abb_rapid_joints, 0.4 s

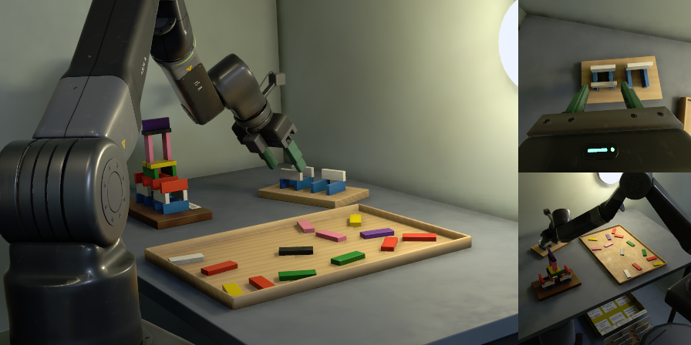R joints -40 59 65 -42 28 62, 716 396 871, 61 10 -79, 17 -98 1, 60. Torso joints 415. Camera -334 -836 1194, 61 76 -20, 77 -63 -5
MoveAbsJ [-40.0,59.3,65.1,-41.9,28.2,62.5], vmax, fine, tool0;
g_MoveTo 60.0;
Set_torso [415.0];

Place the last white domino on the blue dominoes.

MoveAbsJ [-44.0,52.3,74.3,-41.3,41.7,52.2], vmax, fine, tool0;
g_MoveTo 60.5;
